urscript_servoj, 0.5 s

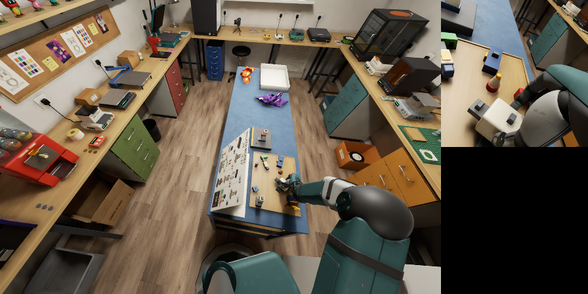R joints -52 55 106 -20 20, 391 472 866, -12 17 -98, 80 60 1, 23, tips 15 20 125, 15 72 125, 6 43 70. Torso joints 743. Base. Head 77 55. Camera -44 243 1684, 13 56 -82, 98 -22 0
servoj([-0.9148, 0.9641, 1.8492, -0.3520, 0.3416])
rq_move(194)
set_thumb([0.015, 0.020, 0.125])
set_index([0.015, 0.072, 0.125])
set_middle([0.006, 0.043, 0.070])
set_torso([0.743])
set_base([0.000, 0.000, 0.0000])
set_head([1.3485, 0.9599])

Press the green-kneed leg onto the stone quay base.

servoj([-0.9577, 0.9590, 1.8097, -0.2833, -0.1737])
rq_move(234)
set_thumb([0.015, 0.023, 0.124])
set_index([0.015, 0.069, 0.125])
set_middle([0.006, 0.043, 0.071])
set_base([0.000, 0.000, 0.0003])
